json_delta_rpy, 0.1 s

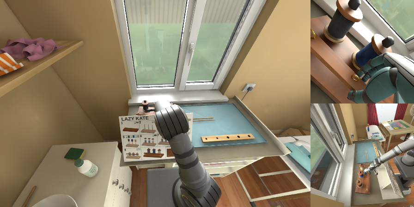R 550 99 83, -8 3 -100, 98 -16 -9, 30, tips 13 17 105, 18 60 106, 3 61 105. Base. Camera 22 154 716, 72 -5 -69, -6 -100 0

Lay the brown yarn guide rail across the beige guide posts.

{"arm": {"position": {"x": 0.1, "y": 0.4, "z": 4.7}}}
